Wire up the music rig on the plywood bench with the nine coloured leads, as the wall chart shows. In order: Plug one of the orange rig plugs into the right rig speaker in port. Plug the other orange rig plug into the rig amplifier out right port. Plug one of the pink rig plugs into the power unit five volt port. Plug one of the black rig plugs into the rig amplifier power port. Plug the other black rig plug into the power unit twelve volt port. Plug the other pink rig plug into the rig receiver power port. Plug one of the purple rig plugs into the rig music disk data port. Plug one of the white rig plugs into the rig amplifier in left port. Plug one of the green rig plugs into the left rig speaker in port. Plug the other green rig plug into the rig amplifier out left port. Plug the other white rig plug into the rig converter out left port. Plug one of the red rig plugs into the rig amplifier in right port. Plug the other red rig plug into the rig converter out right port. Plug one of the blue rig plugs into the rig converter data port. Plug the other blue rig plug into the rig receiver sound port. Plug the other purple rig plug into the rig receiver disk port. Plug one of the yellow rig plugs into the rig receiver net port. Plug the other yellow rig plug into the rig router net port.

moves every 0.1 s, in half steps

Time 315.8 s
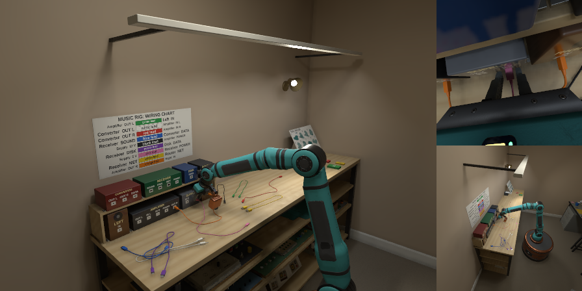C514 R463676629461584538569500572028

R512470486
R513458475500500500504
R503454455
R484460433497498499500
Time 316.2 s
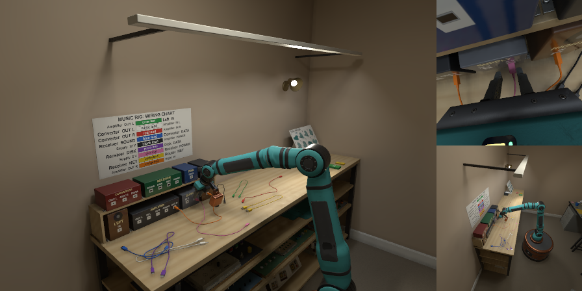C514 R464670624461584538569500572032

R455472406497496497500
R430486384496496495500
R413498370496494495500
R406504362495494493500
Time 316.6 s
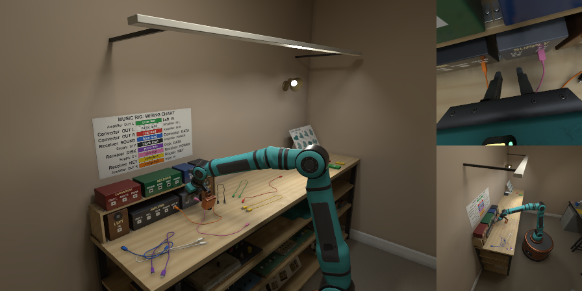C514 R452668606462586535568500574032

R402502359496494495500
R402502357496494495500
R401504355494494496500
R401502355494494496500
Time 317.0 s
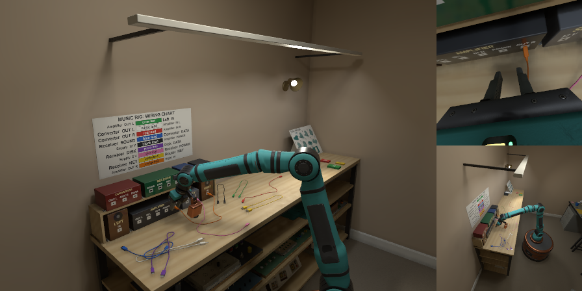C514 R436669583464588532566500575032

R401504355493494494500
R402504357493494494500
R400504358494494496500
R400502358496494495500
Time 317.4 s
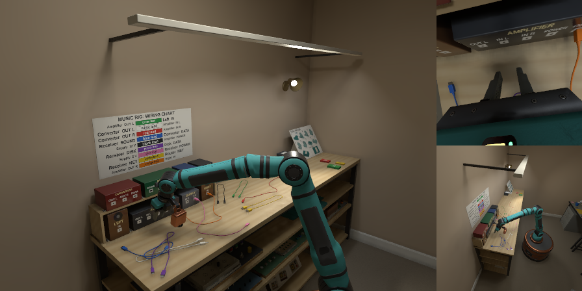C514 R419670560466590528564500577032

R402504357496494495500
R402504359496494495500
R403508361494494496500
R408514368494494496500
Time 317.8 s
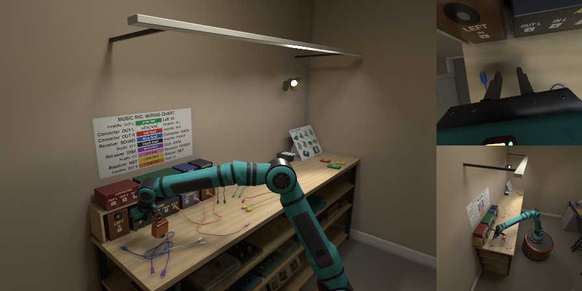C514 R402671536468592525561500579032

R421520386494494496500
R440524411
R463522444497496499500
R481518471
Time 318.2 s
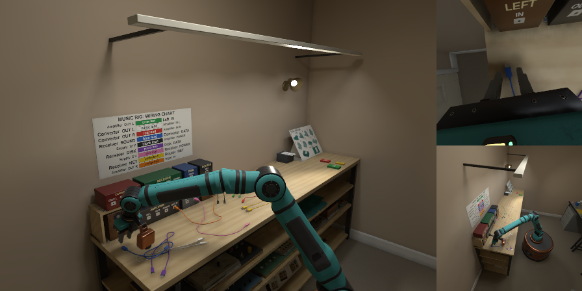C514 R392675522470593523559500580032

R493512490
hold
hold
R502498499
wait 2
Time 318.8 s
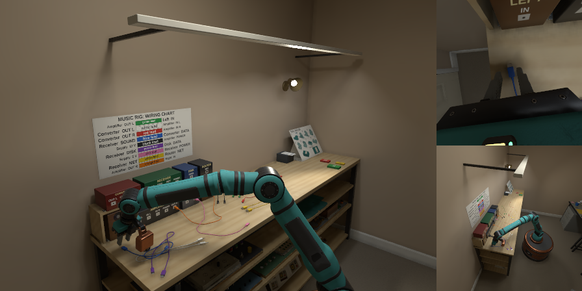C514 R391677522469593522559500581032

R503502501
R504508500
R504520500
R504528500
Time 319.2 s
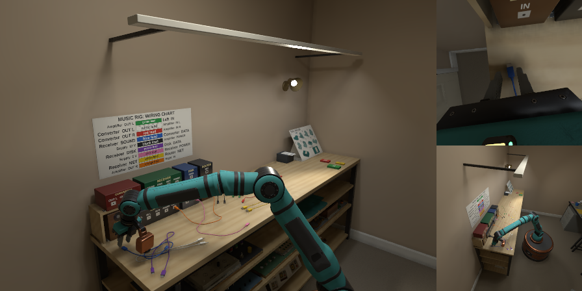C514 R391679522469593522559500581032

R503532501
R503532501
R503522501
R503512501
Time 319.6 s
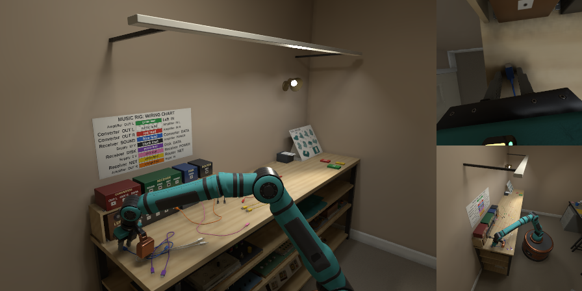C514 R391684522469593522559500581032

hold
hold
R503498501500500500468
hold
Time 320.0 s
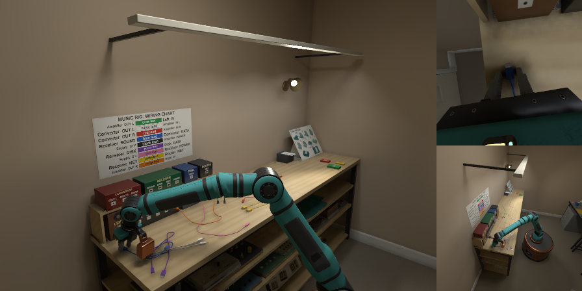C514 R391685522469593522559500581031

hold
hold
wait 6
R503492501
R504486500
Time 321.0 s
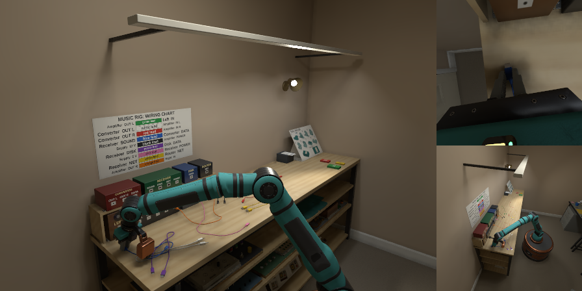C514 R391685522469593522559500581015

R509468501
R515450500499500498500
R529426501496500495500
R544406501494502492500
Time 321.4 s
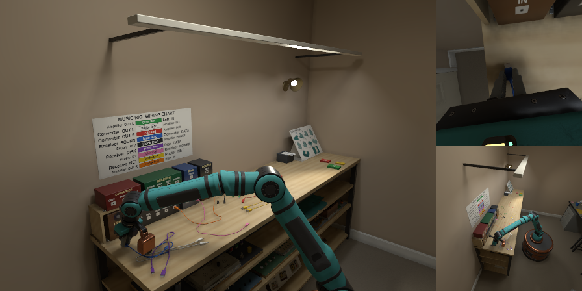C514 R393679522470593522559500581015

R561390500489510490500
R572378500486520488500
R581370500483542490500
R583366501480564493500
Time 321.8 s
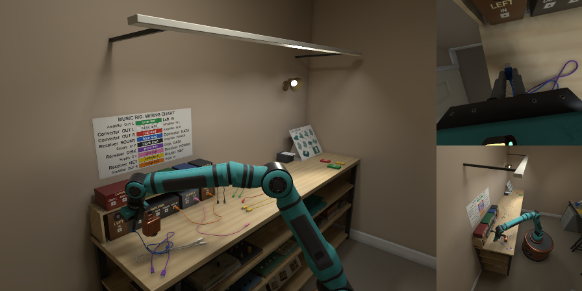C514 R403660521478596517567502574015

R585364500477586501500
R583364501473602509500
R581364500470612517500
R574362501468616527500
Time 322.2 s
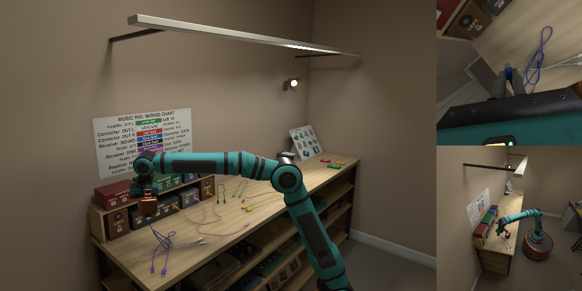C514 R417638521482597514595513528015

R564358501465614535500
R553354501461614545500
R534348503454610561500
R520342502448608577500
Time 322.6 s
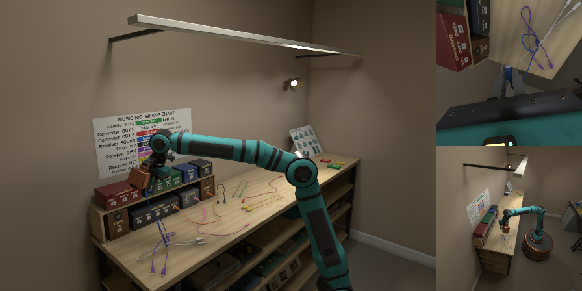C514 R425615521467594509585534461015

R511336504440602589500
R506330504432594595500
R505328507421584595500
R507326506411574593500
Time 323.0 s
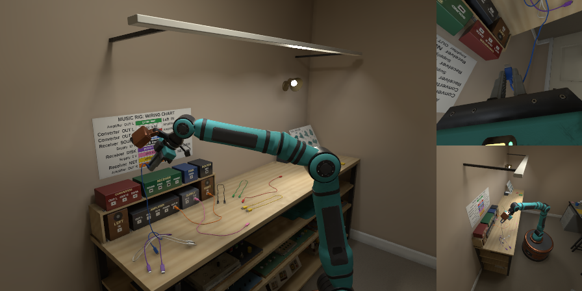C514 R426588522429570509528539412015

R509326505403562583500
R512328502396550573500
R513330501393534559500
R516332502396520547500
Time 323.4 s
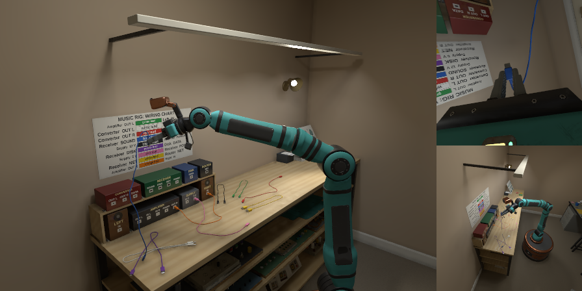C514 R428560522407538504490486401015

R519334503411508532500
R520338500430500519500
R520342500454496509500
R518352501473496503500
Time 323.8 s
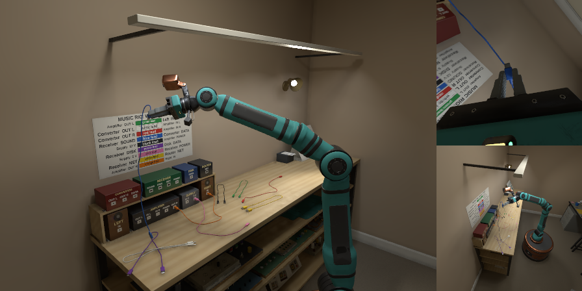C514 R430537522403524495491447416015

R518370501
R516394502496498500500
R512426503
R508454503
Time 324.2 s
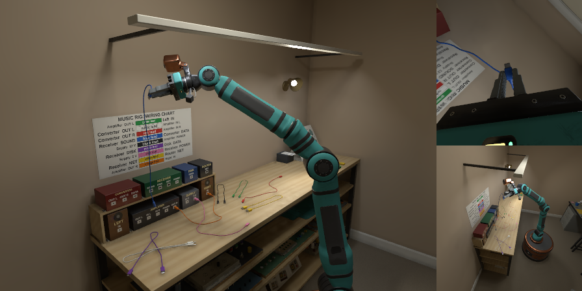C514 R432516522403524491492440420015

hold
hold
hold
hold
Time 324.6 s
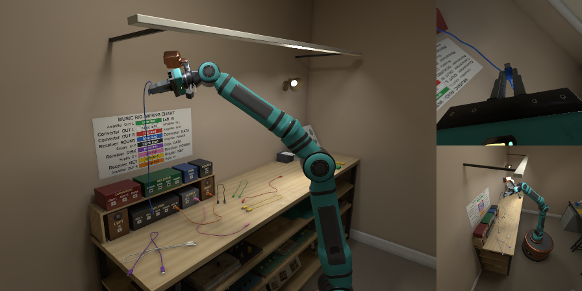C514 R432513522403524491493440420015

hold
hold
hold
R507496501
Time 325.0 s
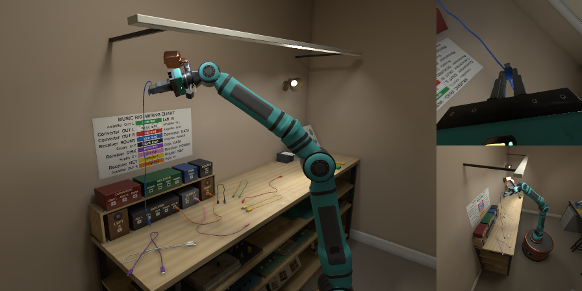C514 R432513522403524491493440420015

hold
hold
hold
hold
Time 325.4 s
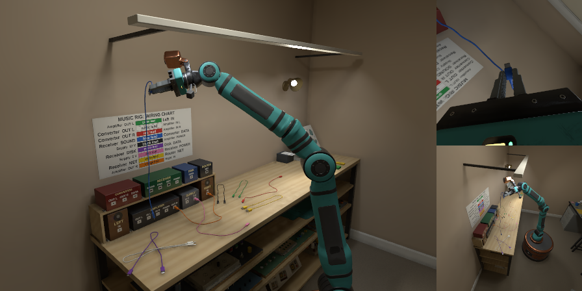C514 R433513523403524491493440420015

hold
hold
hold
hold
